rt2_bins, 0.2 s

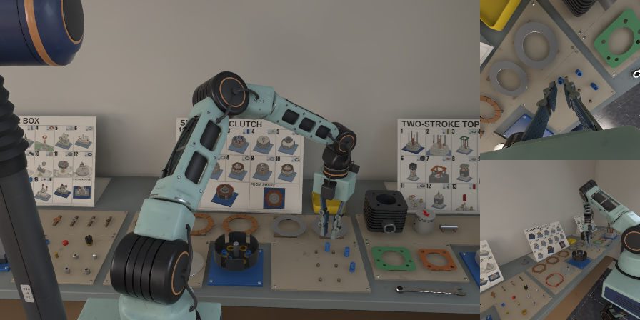R 476 -364 71, 0 0 -100, -49 -87 0, 18. Base. Camera -544 -196 824, 88 7 -47, 7 -100 -2

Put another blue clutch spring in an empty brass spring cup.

0 128 128 121 129 128 128 222 128 128 128
